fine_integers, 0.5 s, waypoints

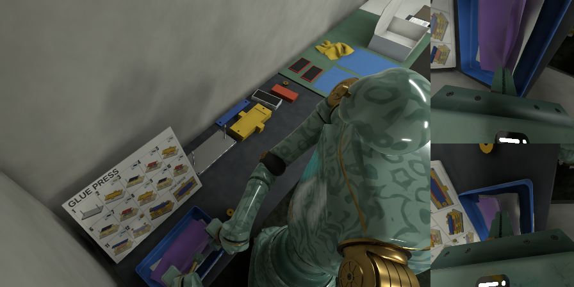R 387 99 61, 36 -19 -91, -80 43 -41, 2. L 475 262 61, 35 -19 -92, -81 43 -39, 3. Base. Camera 315 383 992, 13 -59 -80, -98 -21 0
38704,9941,6132,-14764,24680,-5240,215,47461,26192,6075,-14943,24776,-5100,295,0,0,0

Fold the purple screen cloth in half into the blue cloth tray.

38196,10169,5638,-14759,24656,-5242,180,46936,26401,5623,-14912,24760,-5156,307,-2,-1,0
